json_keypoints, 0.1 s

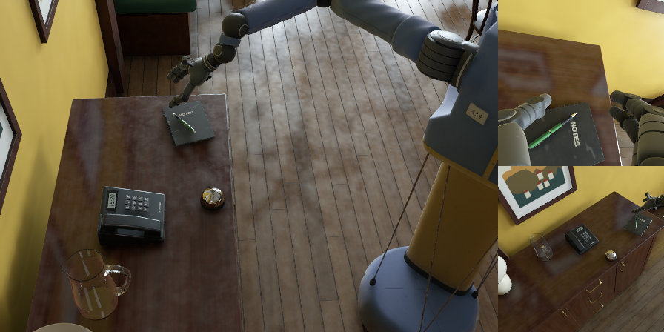R 529 -1009 136, 44 -57 -70, -72 -69 11, 105, tips 0 -64 177, 15 63 178, -15 63 178. Camera 1589 234 1515, -52 -43 -74, -65 76 2
{"arm": {"points": [476.5, -940.4, 219.4, 573.9, -966.1, 129.2, 484.1, -1051.6, 142.8], "thumb": [0.0, -64.5, 176.8], "index": [15.2, 62.6, 178.3], "middle": [-15.2, 62.9, 178.0]}}

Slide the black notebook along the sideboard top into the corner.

{"arm": {"points": [471.5, -931.2, 228.9, 568.5, -956.7, 138.0, 478.5, -1042.3, 152.0], "thumb": [0.0, -64.9, 176.2], "index": [15.2, 62.2, 178.1], "middle": [-15.2, 62.8, 177.6]}}
